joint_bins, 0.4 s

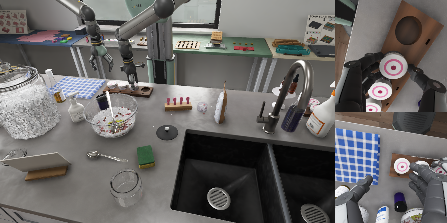R joints 101 52 -119 127 -70 -7 60, 398 -243 1057, 0 0 -100, -22 98 0, 78, tips 0 -50 145, 23 46 147, 0 46 147, -23 47 147. L joints 87 -6 -120 92 -64 -4 29, 401 -54 957, 1 7 -100, 93 35 3, 58, tips 0 43 144, 23 -24 146, 0 -33 146, -23 -23 146. Torso joints 925. Base. Camera 1437 415 1597, -77 -18 -62, -21 98 -3

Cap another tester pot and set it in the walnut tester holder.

128 128 128 128 128 128 128 159 128 128 128 128 128 128 128 128 128 128 128 128 137 132 136 139 121 132 134 160 128 138 129 128 110 128 128 118 129 128 109 128 128 128 128 128
